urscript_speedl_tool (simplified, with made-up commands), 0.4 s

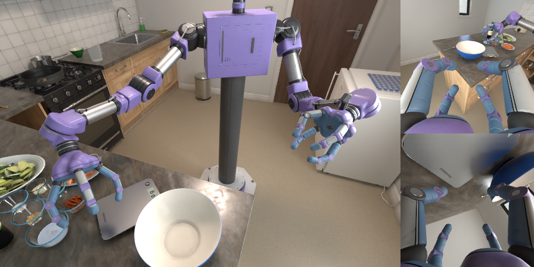R -342 546 355, 41 66 -63, 49 -74 -46, 130, tips 0 -75 179, 75 0 179, 0 75 179, -75 0 179. L 320 450 503, -84 28 -47, -50 -73 46, 74, tips 0 47 179, 46 0 179, 0 -46 179, -46 0 179. Camera 1579, -2 61 79, 100 4 0

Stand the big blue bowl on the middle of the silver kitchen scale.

right: speedl(in_tool([-0.012, -0.021, 0.028, -0.14, 0.03, -0.18]), a=5)
right: rq_move(86)
right: set_thumb([0.000, 0.000, 0.000])
right: set_index([0.000, 0.000, 0.000])
right: set_middle([0.000, 0.000, 0.000])
right: set_ring([0.000, 0.000, 0.000])
left: speedl(in_tool([0.000, 0.000, 0.000, 0.00, 0.00, 0.00]), a=5)
left: rq_move(158)
left: set_thumb([0.000, 0.000, 0.000])
left: set_index([0.000, 0.000, 0.000])
left: set_middle([0.000, 0.000, 0.000])
left: set_ring([0.000, 0.000, 0.000])
